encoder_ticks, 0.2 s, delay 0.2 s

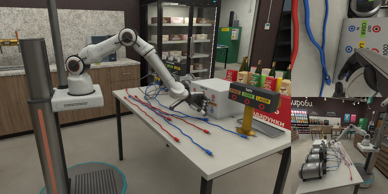R joints 24 58 86 -48 -37 -21, 832 -253 845, 62 -48 -62, 59 81 -3, 0, tips 24 52 154, 26 82 157, 9 62 105, -14 57 93, -31 56 84. Torso joints 591. Base. Camera 108 -1267 1362, 27 91 -32, 96 -29 -1
2323,2705,3022,1499,1632,1814,0,24,52,154,26,82,157,9,62,105,-14,57,93,-31,56,84,591,0,0,2048

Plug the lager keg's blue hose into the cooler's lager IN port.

2306,2735,2986,1474,1710,1762,0,24,53,154,26,81,157,9,62,105,-14,57,94,-30,56,84,591,0,0,2048
